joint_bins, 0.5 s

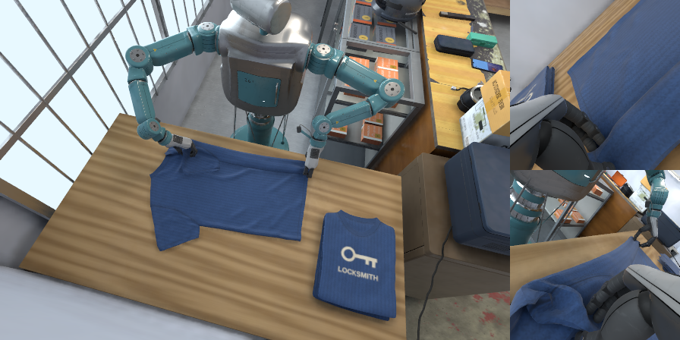R joints 102 51 -114 83 136 -62 -93, 493 -243 18, -1 3 -100, -26 97 3, 23, tips 16 26 124, 21 64 125, 4 64 125. L joints 98 75 -112 135 34 -63 82, 438 298 20, -3 0 -100, -100 -8 3, 24, tips 15 -25 124, 21 -63 126, 4 -65 125. Torso joints 228. Base. Camera 1067 173 1045, -48 -8 -87, -24 97 4

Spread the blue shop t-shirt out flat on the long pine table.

128 127 128 132 126 131 132 16 128 133 128 128 122 128 128 122 128 126 131 128 132 125 127 129 17 128 123 128 128 136 127 128 134 128 128 128 128 128
